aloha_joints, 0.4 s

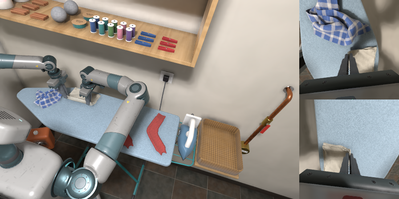R joints 106 13 -104 94 -74 71 -13, 599 47 924, 2 15 -99, -100 1 -2, 5. L joints 111 43 -111 105 -73 73 -34, 601 210 925, 1 -15 -99, 100 -1 2, 5. Torso joints 610. Base. Camera -109 -448 1844, 69 9 -72, 25 -96 11
[1.931, 0.758, -1.929, 1.827, -1.277, 1.269, -0.598, 0.04, 1.853, 0.235, -1.811, 1.632, -1.295, 1.237, -0.220, 0.04, 0.610, 0.000, 0.000, 0.000]

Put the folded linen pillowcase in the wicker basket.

[2.062, 0.740, -1.872, 1.841, -1.140, 1.388, -0.557, 0.05, 1.965, 0.289, -1.726, 1.677, -1.176, 1.349, -0.225, 0.05, 0.611, 0.000, 0.000, 0.000]
